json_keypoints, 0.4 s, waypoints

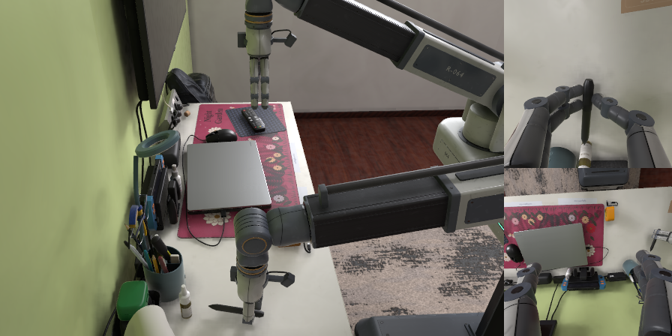R 647 -176 392, 0 0 -100, 0 100 0, 126, tips 0 -75 146, 12 74 147, -12 74 147. L 677 180 44, 0 -9 -100, 20 98 -9, 10, tips 0 14 144, 12 -13 146, -12 -14 145. Camera 705 791 820, -4 -83 -56, -100 4 0
{"right": {"points": [647.3, -175.9, 512.5, 647.2, -248.9, 392.4, 647.2, -102.8, 392.5], "thumb": [0.0, -74.9, 145.6], "index": [11.5, 73.6, 146.7], "middle": [-11.5, 73.6, 146.7]}, "left": {"points": [676.9, 190.8, 163.5, 679.9, 194.2, 42.7, 674.0, 164.9, 45.4], "thumb": [0.0, 13.5, 143.6], "index": [11.5, -13.4, 145.6], "middle": [-11.5, -13.7, 145.4]}}

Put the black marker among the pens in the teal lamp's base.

{"right": {"points": [647.3, -175.8, 512.3, 647.4, -248.8, 392.3, 647.4, -102.7, 392.3]}, "left": {"points": [675.3, 201.9, 187.6, 681.1, 180.0, 69.4, 681.9, 160.7, 74.7], "thumb": [0.0, 6.4, 141.2], "index": [11.5, -7.5, 143.6], "middle": [-11.5, -7.7, 143.7]}}
